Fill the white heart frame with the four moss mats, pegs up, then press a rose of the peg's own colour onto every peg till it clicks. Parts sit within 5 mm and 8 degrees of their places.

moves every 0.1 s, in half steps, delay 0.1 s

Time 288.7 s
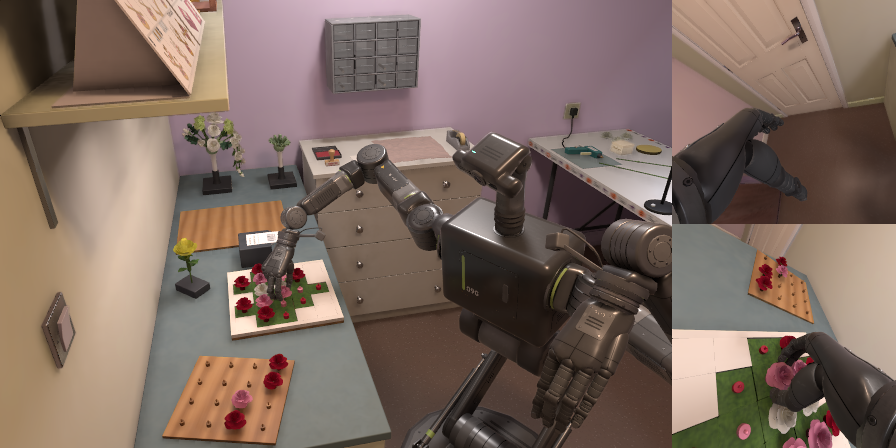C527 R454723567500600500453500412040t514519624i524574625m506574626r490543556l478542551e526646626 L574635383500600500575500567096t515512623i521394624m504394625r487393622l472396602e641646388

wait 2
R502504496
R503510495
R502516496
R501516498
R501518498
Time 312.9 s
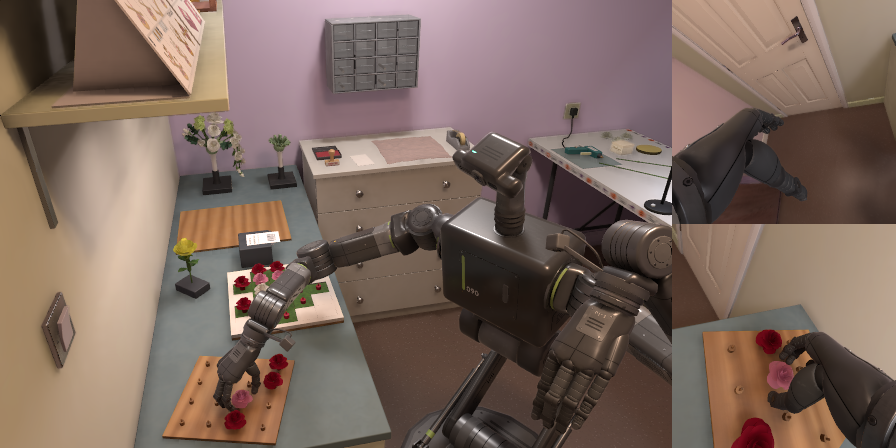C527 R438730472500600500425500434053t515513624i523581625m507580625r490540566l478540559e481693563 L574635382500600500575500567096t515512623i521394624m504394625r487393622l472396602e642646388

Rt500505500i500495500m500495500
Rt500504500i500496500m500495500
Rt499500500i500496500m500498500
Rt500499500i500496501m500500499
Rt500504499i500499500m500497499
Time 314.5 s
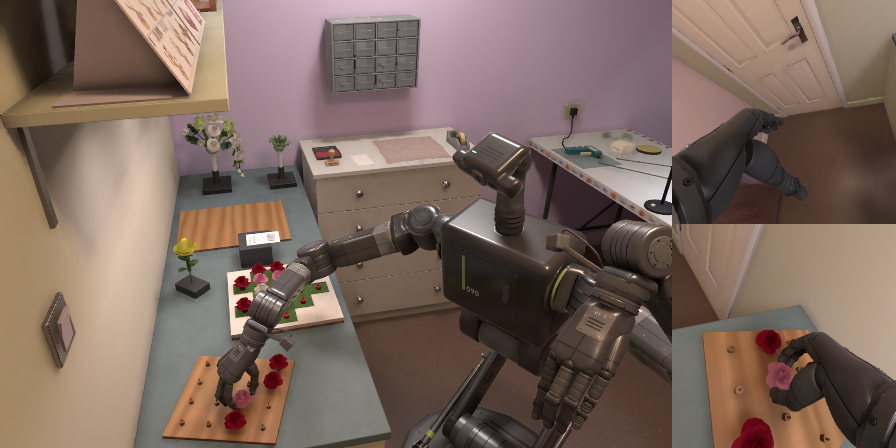C527 R438730472500600500425500434039t515519624i523573626m506573625r490540559l479540553e481693563 L574635382500600500575500567096t515512623i521394624m504394625r487393622l472396602e642646388

Rr499501499l500501499
hold
R501500503
Rr500501499l500500499
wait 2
R501482503
R500460504e491480500
R501428507e487468502
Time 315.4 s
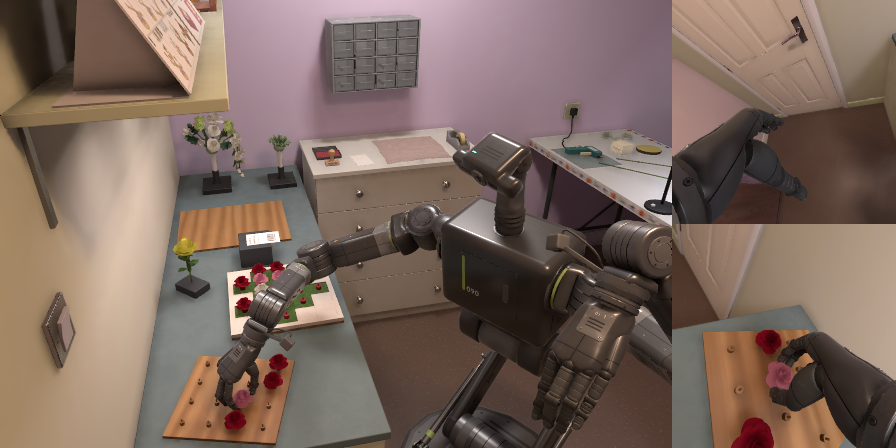C527 R438729472500600500425500434039t515519624i523573626m506573625r490542556l478541551e481692563 L574635382500600500575500567096t515512623i521394624m504394625r487393622l472396602e642646388

R505410516500498500500
R512422550500494500500
R523452585500490500500
R527482610500490500500
R527492614500490500500
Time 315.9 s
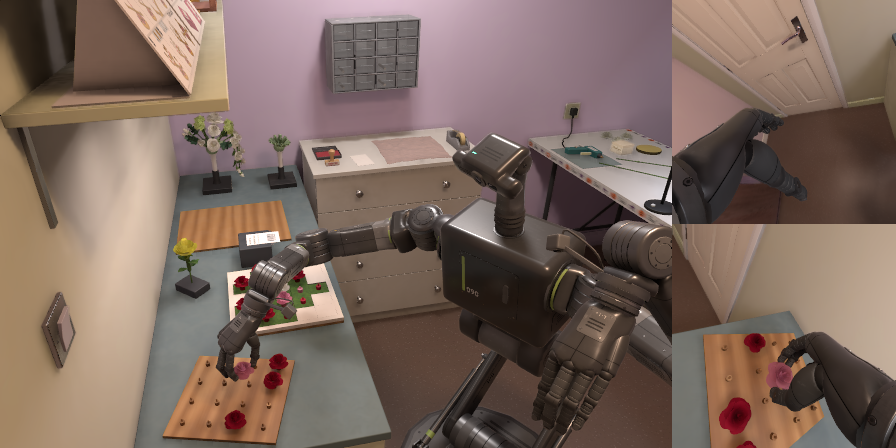C527 R440713481500600500427500431039t515519624i523573626m506573625r490542556l478541551e480685571 L575635382500600500575500567096t515512623i521394624m504394625r487393622l472396602e642646388

R527498614501490498500
R527498614499490497500
R529498615500490500500
R530498614500490500500
R528498613500490500500
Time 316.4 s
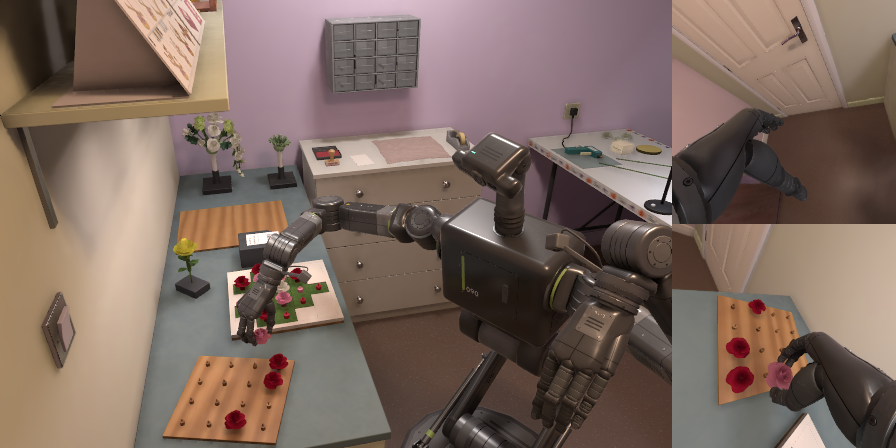C527 R447712510500600500433500426039t515519624i523573626m506573625r490542556l478541551e492672601 L574635382500600500575500567096t515512623i521394624m504394625r487393622l472396602e641646388

R527498614501490498500e583384574
R527498614501490498500e585394557
R527496614500490500500e588410547
R527496614500490500500e589430541
R527498614500490500500e588456538
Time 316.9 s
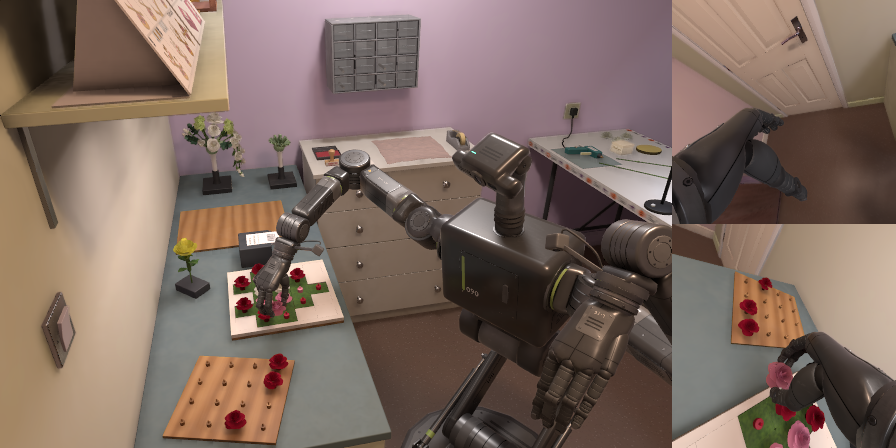C527 R454712538500600500440500420039t515519624i523573626m506573625r490542556l478541551e513645619 L574635382500600500575500567096t515512623i521394624m504394625r487393622l472396602e641646388

R528500613501490498500
R528498613501490498500
R529498611501490498500
R528502613500490500500
R526516605500488500500
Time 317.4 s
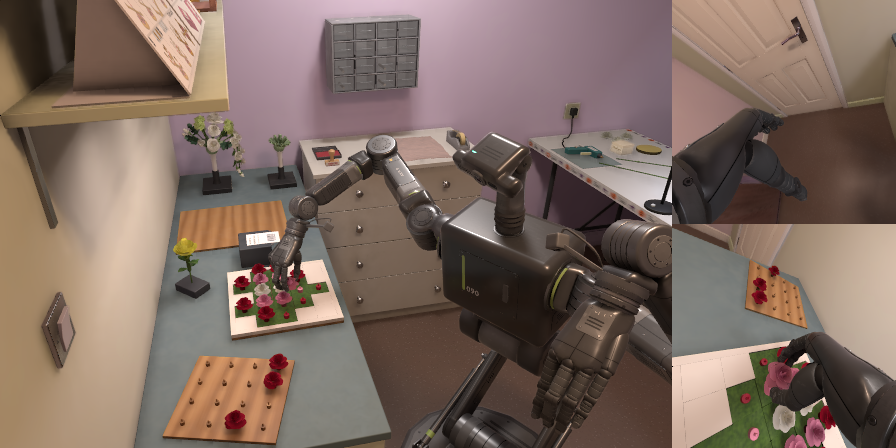C527 R460712564500600500446500416039t515519624i523573626m506573625r490542556l478541551e534640627 L575635383500600500575500567096t515512623i521394624m504394625r487393622l472396602e641646388

R523534589500490500500
R514548555503492499500
R507550524
R501532503
R499512497
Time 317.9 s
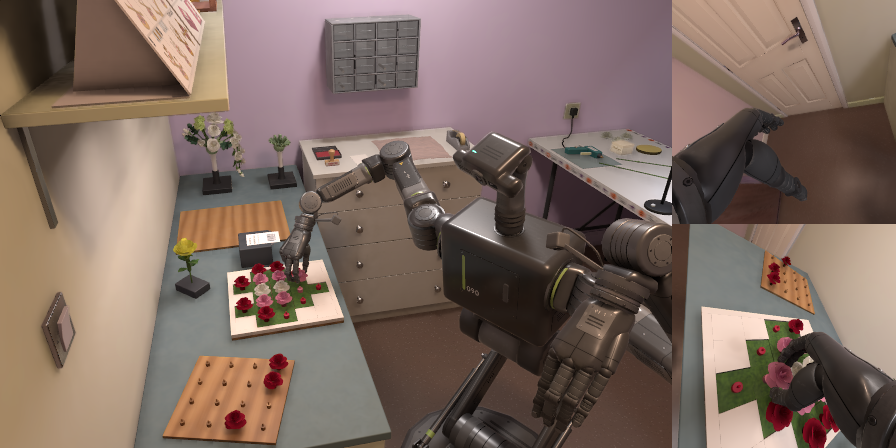C527 R466721585500600500453500412039t515519624i523573626m506573625r490542556l478541551e543646631 L575635383500600500575500567096t515512623i521394624m504394625r487393622l472396602e641646388

hold
R501498498
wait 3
R499498497
hold
hold
Ri499492498m500490497r500501500
hold
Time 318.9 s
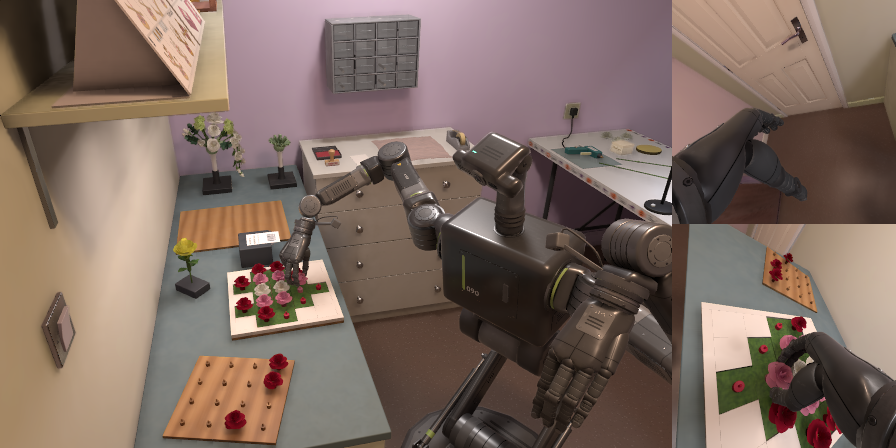C527 R466723585500600500453500412039t515519624i523573626m506573625r490542556l478541551e542646631 L575635383500600500575500567096t515512623i521394624m504394625r487393622l472396602e641646388

hold
R498502495496500498500
R498506492495500497500
R498512495
R499516497
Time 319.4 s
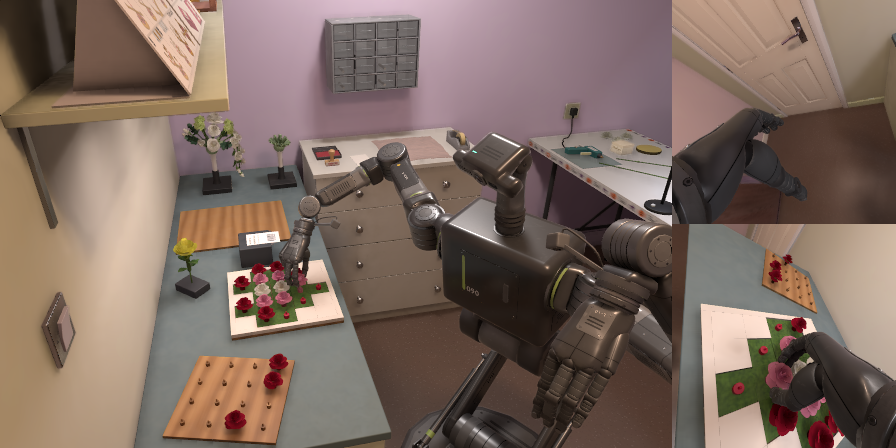C527 R466723584501600498453499412039t515519624i523573625m506573625r490543556l478541551e541647631 L575635383500600500575500567096t515512623i521394624m504394625r487393622l472396602e641646388

R501518498
R501518498
hold
hold
hold
